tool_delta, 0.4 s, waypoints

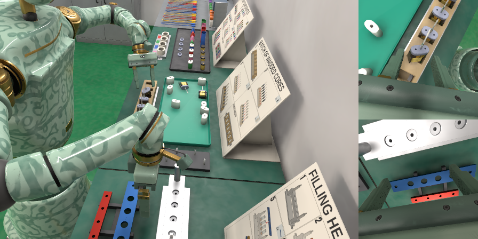R -44 578 465, 0 100 0, -6 0 -100, 110. L -103 592 1004, 16 81 -56, -97 3 -25, 51. Base. Camera 678, 3 60 80, 100 -5 0

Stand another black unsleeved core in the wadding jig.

R500500500 L517506497528458481500 B500500500
